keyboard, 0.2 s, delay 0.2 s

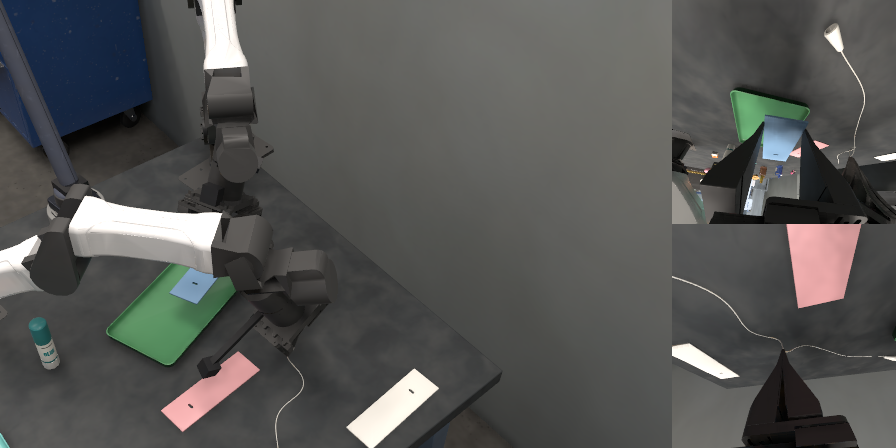R -37 951 707, 32 89 31, -71 1 71, 0. L -146 923 910, -20 89 -40, 90 0 -43, 49. Camera 997, 3 69 72, 100 -4 0

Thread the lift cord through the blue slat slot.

R> a4 r19 w4 e1 l1 L> x10
